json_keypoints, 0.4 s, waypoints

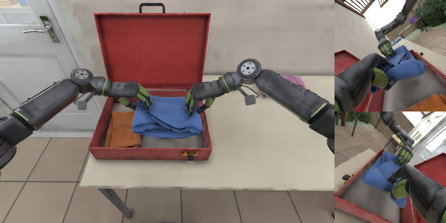R 503 -97 167, 0 27 -96, -2 96 27, 10, tips 15 31 125, 22 55 127, 8 57 127, -12 54 121, -28 49 109. L 518 91 169, -1 -52 -85, 1 85 -52, 19, tips 15 -32 123, 20 -66 126, 4 -66 126, -12 -64 121, -27 -59 110. Base. Head 0 48. Camera 103 0 613, 67 0 -74, 0 -100 0
{"right": {"points": [503.8, -128.6, 282.5, 503.8, -110.9, 162.9, 503.2, -82.4, 170.8], "thumb": [15.4, 31.3, 124.8], "index": [21.9, 55.5, 127.1], "middle": [7.8, 56.5, 127.4], "ring": [-11.9, 54.4, 121.5], "little": [-27.6, 49.2, 108.8]}, "left": {"points": [519.7, 153.4, 271.1, 518.6, 107.3, 158.7, 518.0, 74.2, 178.9], "thumb": [15.2, -32.2, 123.4], "index": [19.9, -66.2, 126.0], "middle": [4.0, -65.9, 126.5], "ring": [-12.3, -64.3, 121.2], "little": [-27.5, -58.9, 109.7]}, "base": [0.0, 0.0, 0.000], "head": [0.001, 0.837]}

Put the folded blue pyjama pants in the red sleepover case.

{"right": {"points": [502.7, -101.7, 252.3, 503.1, -99.2, 131.9, 502.7, -79.3, 134.0], "thumb": [21.5, 78.3, 99.4], "index": [18.1, 25.4, 112.0], "middle": [4.9, 38.5, 118.1], "ring": [-11.6, 50.2, 119.7]}, "left": {"points": [518.8, 158.6, 235.8, 517.3, 107.2, 126.7, 517.0, 86.4, 139.2], "thumb": [20.9, -72.5, 102.2], "index": [20.0, -39.3, 115.5], "middle": [4.6, -49.1, 119.5], "ring": [-11.7, -59.9, 119.6], "little": [-27.0, -59.0, 109.5]}}
